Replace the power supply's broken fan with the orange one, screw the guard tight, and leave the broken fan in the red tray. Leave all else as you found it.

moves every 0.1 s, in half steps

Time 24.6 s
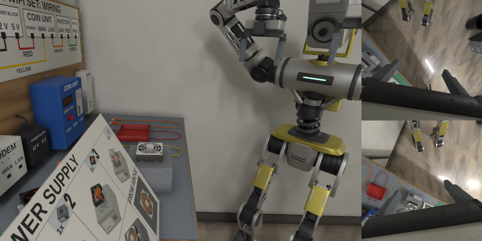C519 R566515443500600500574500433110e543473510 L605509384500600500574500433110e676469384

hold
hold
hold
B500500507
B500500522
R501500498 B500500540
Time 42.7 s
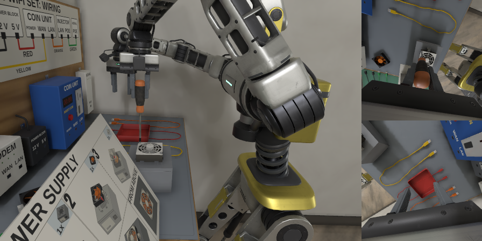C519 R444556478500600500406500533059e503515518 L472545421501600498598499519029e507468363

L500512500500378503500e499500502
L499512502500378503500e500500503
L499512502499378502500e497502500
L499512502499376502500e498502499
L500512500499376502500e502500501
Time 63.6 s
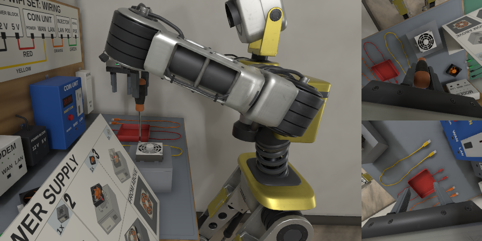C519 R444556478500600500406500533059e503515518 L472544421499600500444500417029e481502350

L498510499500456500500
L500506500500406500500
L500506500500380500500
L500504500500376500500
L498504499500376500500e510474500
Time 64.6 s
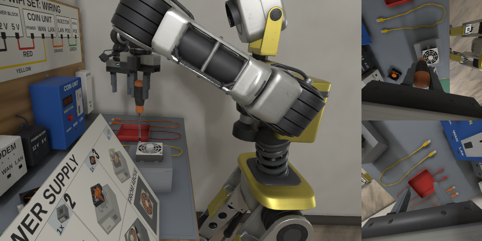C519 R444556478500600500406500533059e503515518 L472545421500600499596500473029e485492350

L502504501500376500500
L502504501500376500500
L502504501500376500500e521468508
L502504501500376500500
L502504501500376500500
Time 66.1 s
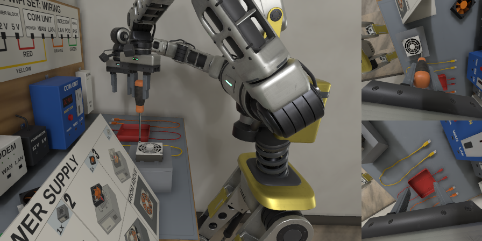C519 R444556478500600500406500533059e503515518 L472545421500600501408500539029e503471358

hold
L500496500498500499500
L500490500498508499500
L503490500498550499500e492506494
L503496500500594500500e479518485
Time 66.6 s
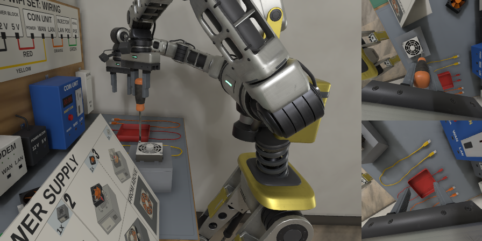C519 R444556478500600500406500533059e503515518 L472544421501600500420501560029e502471358

L500498500500616500500
L498500499500622500500
L498500499500622500500
L500500497500622500500
L501500498500622500500e475528490
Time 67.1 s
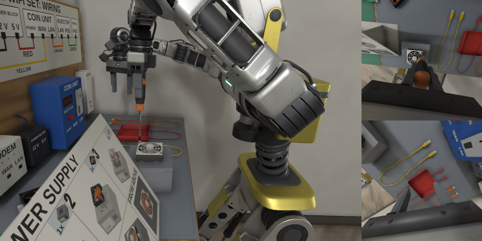C519 R444556478500600500406500533059e503515518 L472543421501600500519500598029e494480353

L500500500500622500500
L500500500498622499500
L500500500498622499500
L498500499500622500500
L498500499500622500500e485524494
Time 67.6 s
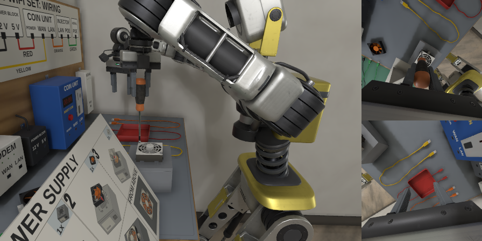C519 R444556478500600500406500533059e503515518 L472544421499600499596501526029e488488351

L498500499498622499500
L499500502498622499500
L499500502500622497500
L500500500501622498500
L500500500500622500500e491520499
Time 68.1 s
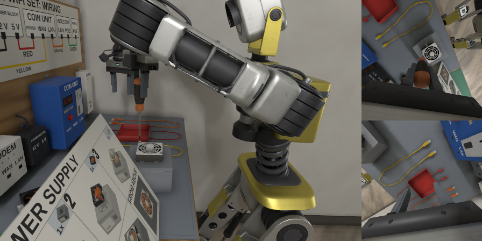C519 R444556478500600500406500533059e503515518 L472544421499600500566500425029e484495350

L500500503500622500500
L500500503498622499500
L500500500498622499500
L500500500500622500500
L502500501500614500500
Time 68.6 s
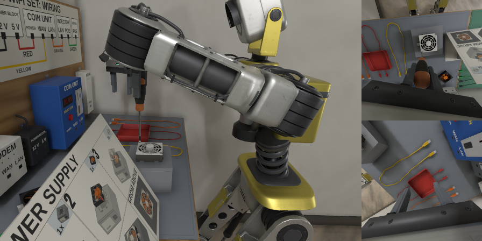C519 R444556478500600500406500533059e503515518 L472544421499600501462500408029e481502350

L502506501500572500500
L499514502500520500500
L500510500500456500500e503490500
L500506500500406500500e507480497
L500504500500380500500
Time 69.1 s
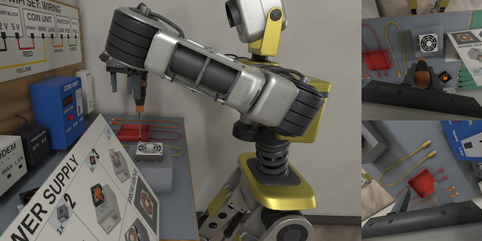C519 R444556478500600500406500533059e503515518 L472545421499600500484500401029e481501350

L498504499500376500500
L501504498500376500500
L501504498500376500500
L501504498500376500500e513472499
L501504498500376500500
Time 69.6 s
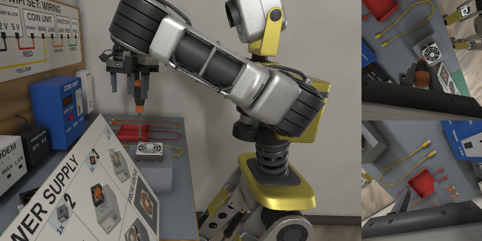C519 R444556478500600500406500533059e503515518 L472545421499600499582500443029e484496350

L501504498500376500500
L501504498500376500500
L501504498500376500500
L500504500500376500500e518468506
L502504501500378500500
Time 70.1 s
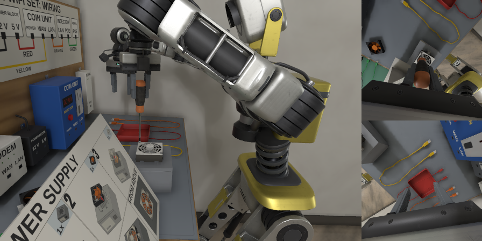C519 R444556478500600500406500533059e503515518 L472545421500600499587500549029e487489351

L502504501500378500500
L502504501500376500500
L500504500500376500500
L500504500500376500500e526466511
L502504501500376500500
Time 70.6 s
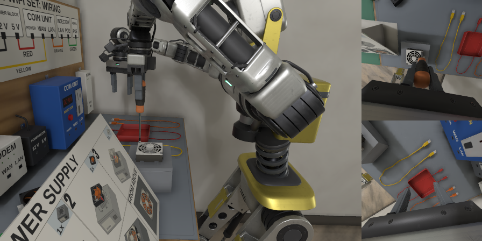C519 R444556478500600500406500533059e503515518 L472545421501600500494500600029e493481352

L502504501500376500500
L502504501500378500500
L499504502498378499500
L499504502498384499500
L500504500500426500500
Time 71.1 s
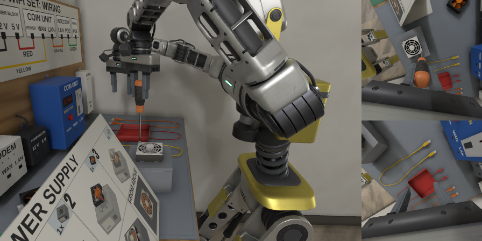C519 R444556478500600500406500533059e503515518 L472545421501600501410500544029e500473357

L501504498500472500500
hold
L500504500
L500502500
L500496500
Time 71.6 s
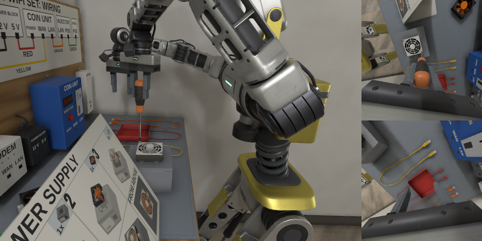C519 R444556478500600500406500533059e503515518 L472545421500600501408500539029e501472357

L501490498500506500500
L501490498500542500500
L500494500498582499500e481514489
L500500500498602499500
L500500500500604500500
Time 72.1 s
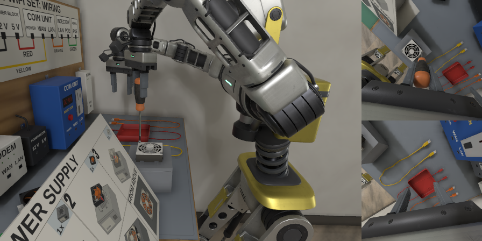C519 R444556478500600500406500533059e503515518 L472543421501600500445501584029e498474355

L501500498500604500500
L500500500500606500500
L500500500500606500500
L498500499500604500500
L498500499500604500500
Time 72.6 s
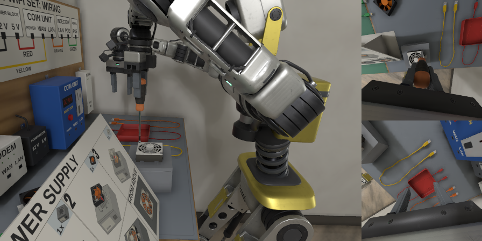C519 R444556478500600500406500533059e503515518 L472543421501600499538500593029e491482352

L500500500500606500500e485524497
L500500500498606499500
L500500500498604499500
L498500499500604500500
L498500499501598498500
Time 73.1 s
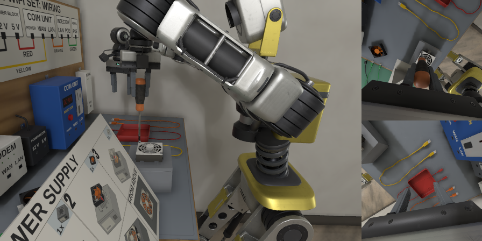C519 R444556478500600500406500533059e503515518 L472543421500600499597501522029e487489351

L500506500501564498500
L500514500500532500500
L500512500499552502500e494508501
L500506500498592499500e492516501
L499506502498614499500
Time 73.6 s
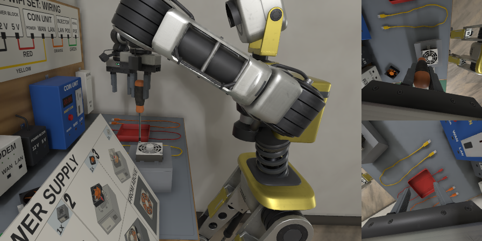C519 R444556478500600500406500533059e503515518 L472545421499600499592500460029e485493350

L499504502498618499500
L499504502500618500500
L500504500500620500500
L500504500498620499500
L499504502498618499500e493520500
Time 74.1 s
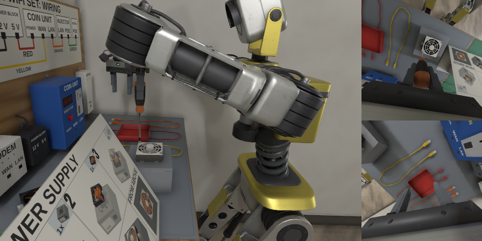C519 R444556478500600500406500533059e503515518 L472545421498600500507500400029e482500350

L499504502498618499500
L500504500498620499500
L500504500500620500500
L500504500500604500500
L500504500500522500500
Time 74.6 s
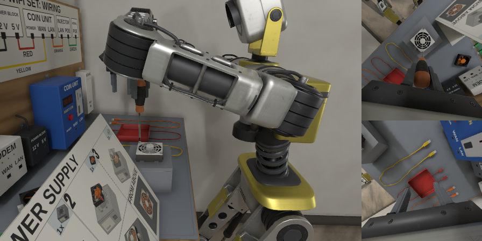C519 R444556478500600500406500533059e503515518 L472545421499600501421500438029e480505350

L500504500500432500500e504486498
L500504500500386500500
L500504500500378500500
L498504499500378500500
L498504499500376500500e508476499
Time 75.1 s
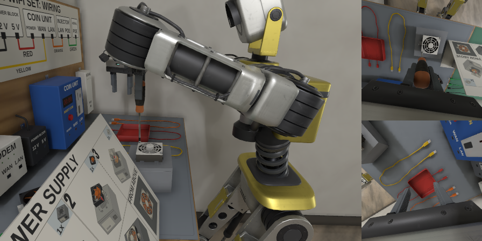C519 R444556478500600500406500533059e503515518 L472545421499600500509500400029e481501350

L501504498500376500500
L501504498500376500500
L501504498500376500500
L501504498500376500500e513474502
L500504500500376500500
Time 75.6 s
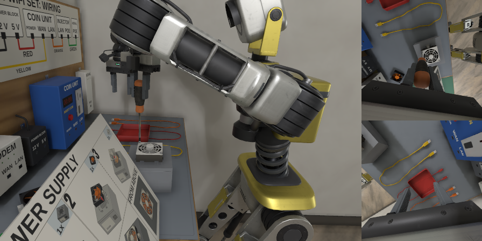C519 R444556478500600500406500533059e503515518 L472545421499600499593500464029e484495350

L500504500500376500500
L502504501500376500500
L503504500500376500500e517468504
L503504500500378500500
L502504501500378500500
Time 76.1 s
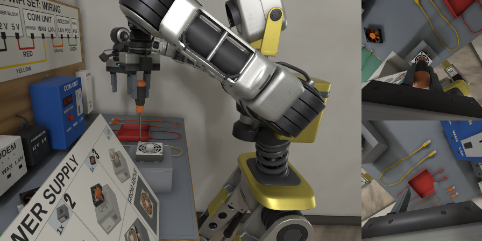C519 R444556478500600500406500533059e503515518 L472545421501600499573500568029e488487351

L502504501500378500500
L500504500500376500500
L500504500500376500500e525466510
L502504501500378500500
L502504501498378499500
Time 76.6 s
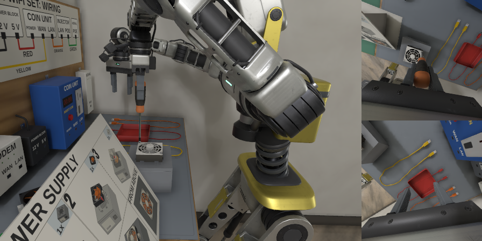C519 R444556478500600500406500533059e503515518 L472545421501600501472499596029e494479352

L500504503498378499500
L500504500498376499500
L500504500500384500500
L500504500500426500500
hold
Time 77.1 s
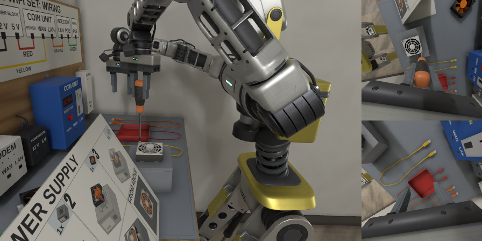C519 R444556478500600500406500533059e503515518 L472545421500600501408500540029e500472356

hold
hold
L500492500
L501484498498506499500
L505480496500540500500
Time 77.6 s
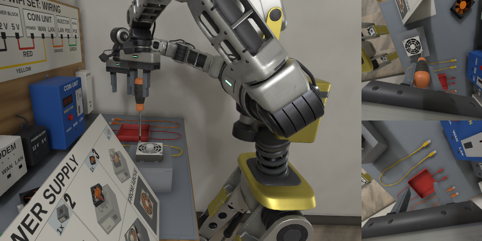C519 R444556478500600500406500533059e503515518 L472543421501600501410500544029e501472356

L510486493500578500500
L513490489500600500500e485514477
L514492488498606499500
L515494486500608500500
L515496486500608500500
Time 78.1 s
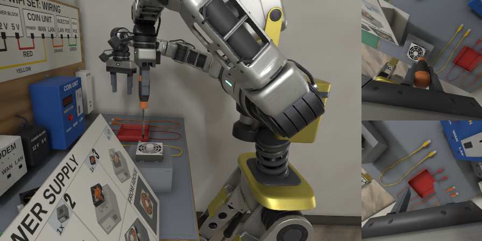C519 R444556478500600500406500533059e503515518 L476541418501600500481500598029e496476350

L516498484500608500500
L519500484498608499500
L520500482498608499500
L520500482500608500500e486520478
L520500482501608498500e486522478
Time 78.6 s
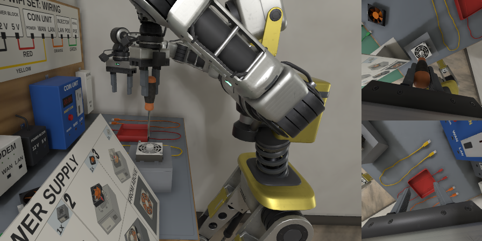C519 R444556478500600500406500533059e503515518 L481540413500600499572500569029e491483343

L520500482498608499500e485524480
L519500484498608499500e486526482
L519500484498608499500e487526481
L520500482500608497500e487528481
L517500483501608498500
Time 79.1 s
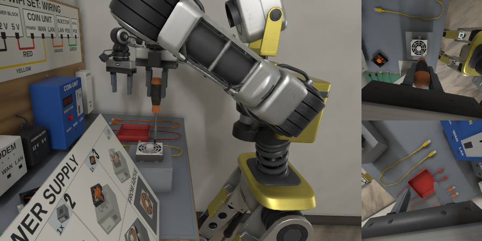C519 R444556478500600500406500533059e503515518 L486540409500600499597500477029e488490338

L517500483500608500500
L519500484500608500500
L518502486498606499500
L517506487498602499500e490526493
L510510493500596500500
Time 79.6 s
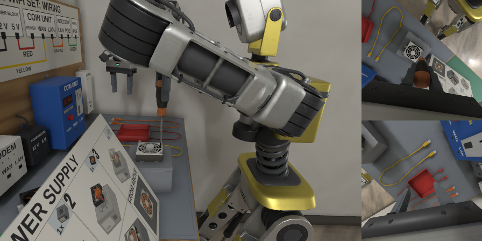C519 R444556478500600500406500533059e503515518 L490541405499600500537500407029e484498335

L505514496500588500500
L501516498498572499500
L500514500498556499500
L500508500500532500500
hold
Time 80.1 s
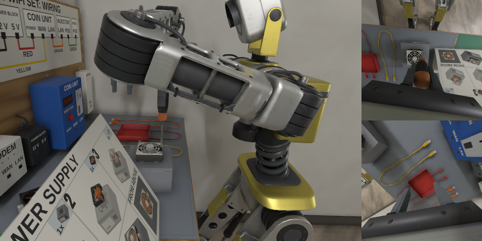C519 R444556478500600500406500533059e503515518 L491544405499600500487500401029e482504335

hold
L500500500500500500500
hold
L502504501
L502508501
L500510500
L501508498500492500500
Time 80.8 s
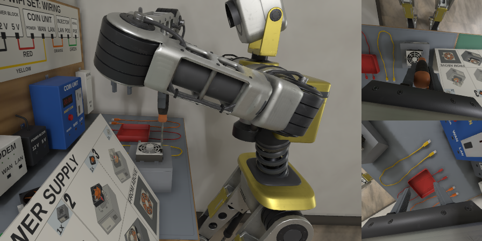C519 R444556478500600500406500533059e503515518 L491546405499600500488500401029e482505335

L501506498500454500500
L500506500500412500500e509476494
L500506500500390500500
L501506498502384501500
L501506498502382501500
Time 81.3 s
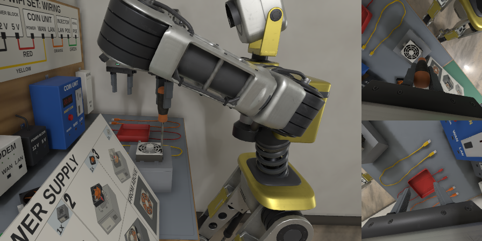C519 R444556478500600500406500533059e503515518 L491546404499600499566500425029e484499334

L500506500503384500500e516468494
L500506500501384498500
L502506501500384500500
L502506501500384500500
L503506500502384501500e521464498
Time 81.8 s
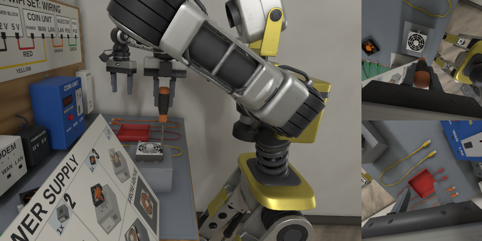C519 R444556478500600500406500533059e503515518 L491546404500600499598500520029e488491333

L503506500502384501500
L502506501500384500500
L502506501500384500500
L502506501500384500500e526462504
L500506500500384500500
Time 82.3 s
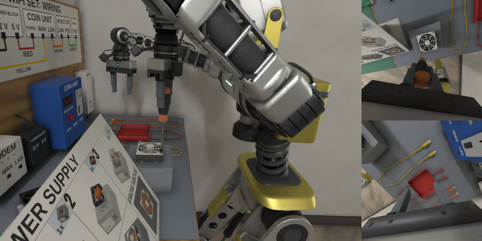C519 R444556478500600500406500533059e503515518 L491545404501600499532500595029e495481333

L500506500500384500500
L502506501500384500500
L502506501500384500500e537460514
L502506501500384500500
L500506500500392500500
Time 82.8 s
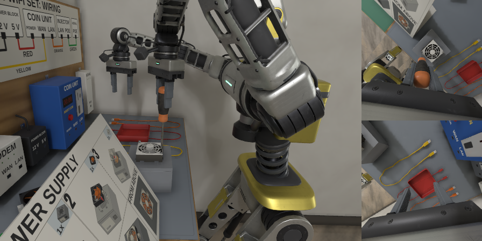C519 R444556478500600500406500533059e503515518 L491545405500600501434500575029e504471336

L500506500500430500500
hold
hold
hold
L500498500
L500490500500506500500
